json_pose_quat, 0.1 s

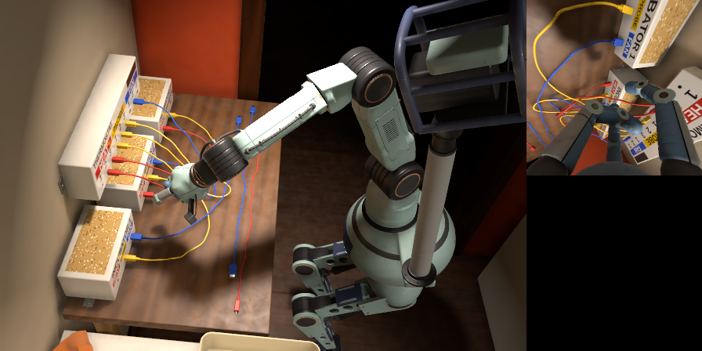R 543 170 164, 56 -20 -81, 76 -28 59, 38, tips 0 28 103, 23 13 147, -23 13 147. Base. Camera 345 938 1129, -2 -67 -74, -100 -5 7
{"arm": {"position": [0.543, 0.170, 0.164], "rotation": [0.252, 0.780, 0.543, 0.180], "gripper": 0.038, "thumb": [0.000, 0.028, 0.103], "index": [0.023, 0.013, 0.147], "middle": [-0.023, 0.013, 0.147]}, "base": [0.000, 0.000, 0.000]}

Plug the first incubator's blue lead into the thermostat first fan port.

{"arm": {"position": [0.525, 0.126, 0.180], "rotation": [0.261, 0.820, 0.486, 0.153], "gripper": 0.039}}
